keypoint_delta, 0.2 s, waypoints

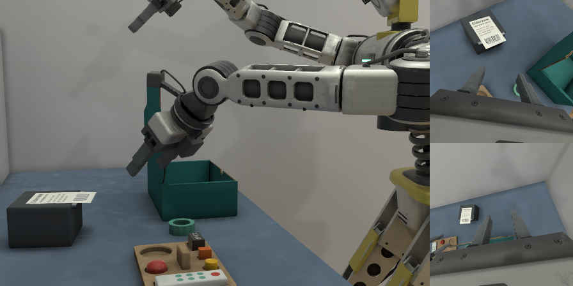R -189 -79 1252, -69 71 -17, -24 0 97, 39. L -115 181 888, -57 70 42, 60 0 80, 63. Base. Camera 329, 0 16 99, 100 0 0

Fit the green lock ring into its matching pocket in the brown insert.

R500500500 L519514509501499505496501491 B500500500
